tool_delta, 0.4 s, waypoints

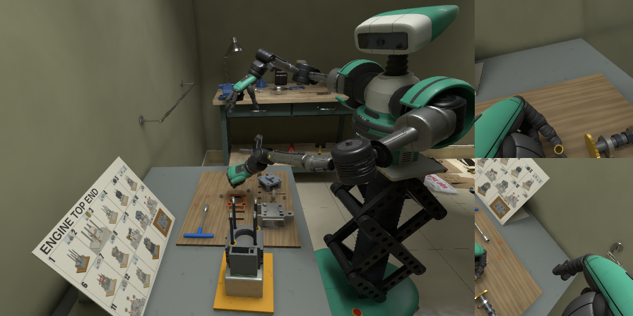R 11 325 1114, 0 100 -1, -95 -1 -30, 96, tips 15 -13 123, 23 104 125, 6 106 125, -10 40 66, -22 39 59. L -21 584 964, 2 87 49, 100 -1 -2, 2, tips 15 -34 124, 16 -57 125, 7 -44 69, -10 -41 61, -22 -40 55. Base. Camera 646, -2 44 90, 100 4 0

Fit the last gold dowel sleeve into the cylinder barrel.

Rt500500500i500501500r500500500l501500499 L570501374500500500498t501496499i500504499m500500500r500500500l500500500 B500500500
